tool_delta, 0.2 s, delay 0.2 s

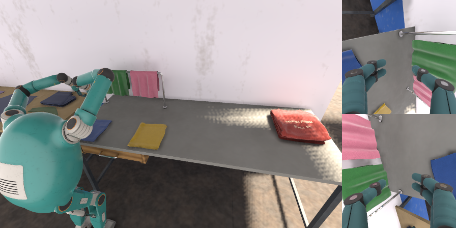R -577 627 1261, 33 75 57, -38 66 -65, 55, tips 0 -37 145, 12 35 147, -12 35 147. L -738 631 1355, 32 76 57, 38 -65 66, 55, tips 0 37 145, 12 -35 147, -12 -35 146. Base. Camera 1683, -3 55 83, 100 6 0

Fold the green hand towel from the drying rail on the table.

R504447520519490489501t500500500i500500500m500500500 L495536504480511489501t500500500i500500500m500500500
